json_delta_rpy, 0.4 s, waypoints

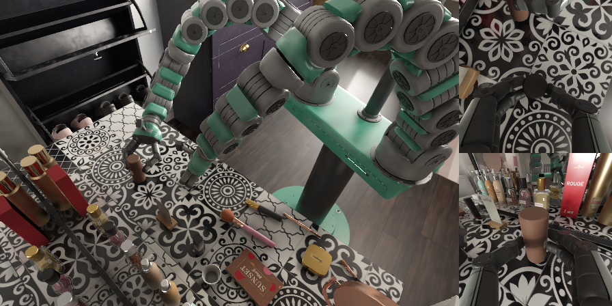R 805 -155 58, 57 76 -31, 80 -60 0, 31, tips 0 -24 145, 12 24 147, -12 23 147. L 676 -60 44, 29 -32 -90, -73 -68 0, 29, tips 0 23 145, 12 -24 147, -12 -22 146. Camera 816 410 676, -35 -58 -73, -88 48 4

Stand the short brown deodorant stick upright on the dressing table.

{"right": {"position": {"x": 0.2, "y": -0.3, "z": -9.2}, "grip": 0.12, "thumb": {"thumb_x": 0.0, "thumb_y": 20.8, "thumb_z": -7.7}, "index": {"index_x": 0.0, "index_y": -16.6, "index_z": -5.1}, "middle": {"middle_x": 0.0, "middle_y": -15.5, "middle_z": -5.0}}, "left": {"position": {"x": -0.9, "y": 0.1, "z": -18.8}, "rotation": {"roll": 0.1, "pitch": -0.1, "yaw": 0.4}, "grip": 0.11, "thumb": {"thumb_x": 0.0, "thumb_y": -20.5, "thumb_z": -7.4}, "index": {"index_x": 0.0, "index_y": 18.4, "index_z": -6.0}, "middle": {"middle_x": 0.0, "middle_y": 15.0, "middle_z": -5.0}}}
